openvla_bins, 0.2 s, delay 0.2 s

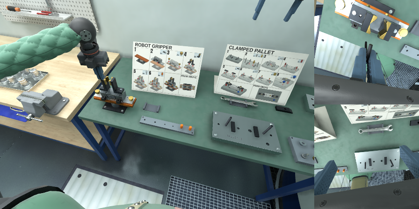R 464 -356 597, 0 65 76, 99 11 -10, 110. L -266 -133 692, 0 64 77, 100 7 -7, 4. Base. Head 8 49. Camera 1557, 0 -65 -76

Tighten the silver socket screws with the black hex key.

128 128 129 128 128 128 255 124 117 144 129 136 139 0 128 128 128 128 128
